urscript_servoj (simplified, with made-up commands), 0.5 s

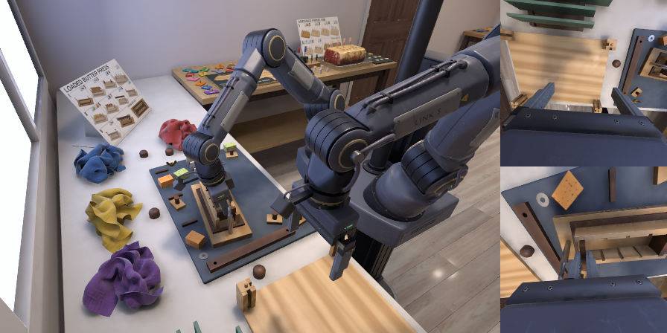R joints -19 54 -7 77 -9 67 29, 502 -71 899, -24 3 -97, -12 -99 0, 9. L joints -7 20 -5 90 -19 72 9, 471 251 1064, 0 0 -100, 0 -100 0, 110. Torso joints 528. Base. Camera 743 493 1486, -40 -71 -58, -88 48 2
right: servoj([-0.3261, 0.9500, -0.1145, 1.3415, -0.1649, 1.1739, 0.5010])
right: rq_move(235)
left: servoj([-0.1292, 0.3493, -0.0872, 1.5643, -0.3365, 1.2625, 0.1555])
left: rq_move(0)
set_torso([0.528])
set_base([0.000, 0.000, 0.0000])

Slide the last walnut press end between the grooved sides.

right: servoj([-0.3174, 0.9733, -0.1156, 1.3435, -0.1662, 1.1461, 0.4977])
right: rq_move(255)
set_base([0.000, 0.000, 0.0004])
